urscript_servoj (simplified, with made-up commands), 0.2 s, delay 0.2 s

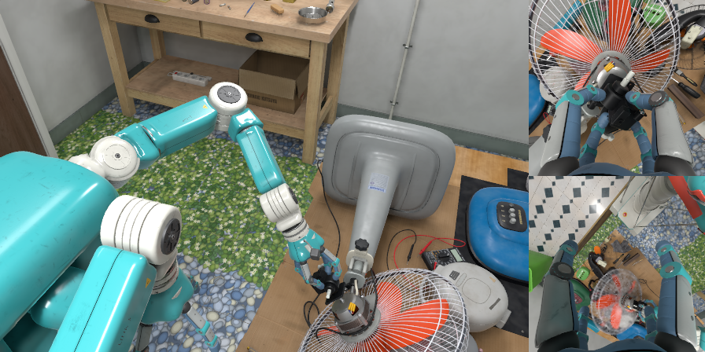R joints 103 24 -50 92 105 -112 5, 351 18 1190, 0 -1 -100, 0 100 -1, 126, tips 0 -73 123, 72 0 123, 0 72 123, -72 0 123. L joints 53 84 -68 117 -126 43 -29, 502 377 923, 60 -14 -79, -6 -99 13, 33, tips 0 25 122, 29 0 122, 0 -22 123, -32 0 122. Torso joints 460. Camera 600 -229 1776, -28 69 -67, 92 38 0
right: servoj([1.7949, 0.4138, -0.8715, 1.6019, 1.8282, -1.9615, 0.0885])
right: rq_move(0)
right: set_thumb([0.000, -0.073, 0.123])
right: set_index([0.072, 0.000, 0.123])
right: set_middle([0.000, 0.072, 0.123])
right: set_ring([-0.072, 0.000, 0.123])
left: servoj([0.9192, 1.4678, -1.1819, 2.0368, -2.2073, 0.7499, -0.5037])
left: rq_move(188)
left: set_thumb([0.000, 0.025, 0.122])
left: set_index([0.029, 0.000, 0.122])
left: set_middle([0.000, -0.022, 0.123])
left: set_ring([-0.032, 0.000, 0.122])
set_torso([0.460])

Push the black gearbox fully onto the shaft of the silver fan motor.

right: servoj([1.7959, 0.4132, -0.8713, 1.5998, 1.8283, -1.9621, 0.0875])
left: servoj([0.9207, 1.4733, -1.1829, 2.0371, -2.1942, 0.7493, -0.5130])
left: rq_move(218)
left: set_thumb([0.000, -0.008, 0.099])
left: set_index([-0.013, 0.001, 0.092])
left: set_middle([-0.002, 0.022, 0.086])
left: set_ring([0.014, 0.001, 0.091])
